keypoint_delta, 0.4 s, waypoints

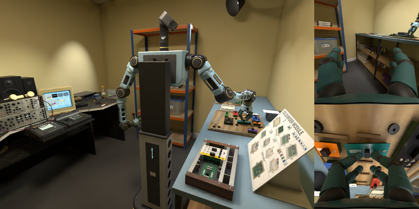R 716 495 1236, 8 97 25, -95 0 32, 17, tips 18 -16 131, 19 17 131, -19 16 131, -19 -17 131. L -118 554 1407, 85 -10 51, 51 -4 -86, 112, tips 19 66 131, 19 -66 131, -19 -66 131, -19 66 131. Base. Camera 1401, -1 28 96, 100 2 0

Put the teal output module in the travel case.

R500503500492500502508500497t500505500i500496500m500496500r500505500 L500500500500500500500500500
